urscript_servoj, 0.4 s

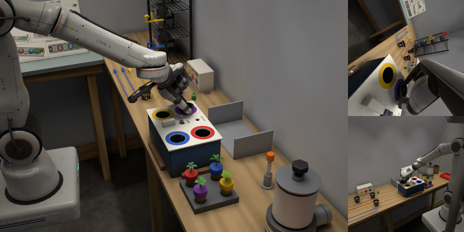R joints -2 -3 126 -104 -48 48, 573 150 136, 57 1 -82, -1 100 0, 30, tips 22 31 177, 21 102 178, 9 64 90, -14 61 79, -31 60 72. Torso joints 470. Base. Camera 303 -970 800, 17 83 -52, 97 -22 -3
servoj([-0.0374, -0.0489, 2.1980, -1.8127, -0.8397, 0.8302])
rq_move(198)
set_thumb([0.022, 0.031, 0.177])
set_index([0.021, 0.102, 0.178])
set_middle([0.009, 0.064, 0.090])
set_ring([-0.014, 0.061, 0.079])
set_little([-0.031, 0.060, 0.072])
set_torso([0.470])
set_base([0.000, 0.000, 0.0000])

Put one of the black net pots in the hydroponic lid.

rq_move(188)
set_thumb([0.022, 0.026, 0.177])
set_index([0.021, 0.107, 0.178])
set_middle([0.009, 0.063, 0.091])
set_ring([-0.014, 0.060, 0.081])
set_little([-0.031, 0.059, 0.073])
